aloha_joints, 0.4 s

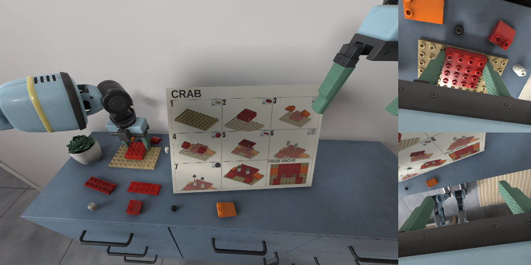R joints 155 48 -83 104 -63 112 -118, 457 -242 307, 0 0 -100, 0 -100 0, 110. L joints 135 41 -108 91 93 -75 47, 599 246 31, 8 0 -100, -2 -100 -1, 62. Torso joints 252. Base. Camera 242 4 437, 73 4 -68, 5 -100 0
[2.361, 0.714, -1.890, 1.580, 1.624, -1.303, 0.826, 0.57, 2.706, 0.833, -1.450, 1.810, -1.100, 1.947, -2.052, 1.00, 0.252, 0.000, 0.000, 0.000]

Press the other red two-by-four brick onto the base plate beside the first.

[2.334, 0.709, -1.893, 1.567, 1.611, -1.282, 0.821, 0.45, 2.704, 0.829, -1.451, 1.804, -1.102, 1.948, -2.055, 1.00, 0.251, 0.000, 0.000, 0.000]
